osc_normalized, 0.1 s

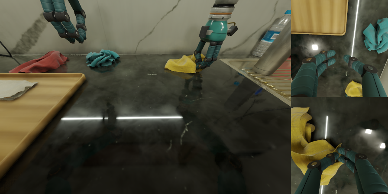R 576 -227 880, -1 -1 -100, -97 -23 1, 0, tips 0 -9 146, 12 3 146, -12 2 146. L 498 181 1000, 1 -1 -100, 100 -1 1, 20, tips 0 19 145, 12 -18 146, -12 -18 146. Base. Head 0 42. Camera 192 0 1051, 74 0 -67, 0 -100 0

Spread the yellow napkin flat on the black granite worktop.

[-0.017, 0.006, 0.062, 0.000, -0.003, -0.026, 1.00, 0.000, 0.000, 0.000, 0.000, 0.000, 0.000, 0.000, 0.000, 0.000, 0.000, 0.000, 0.000, 0.000, 0.000, 0.000, 0.69, 0.000, 0.000, 0.000, 0.000, 0.000, 0.000, 0.000, 0.000, 0.000, 0.000, 0.000, 0.000, 0.000, 0.000]
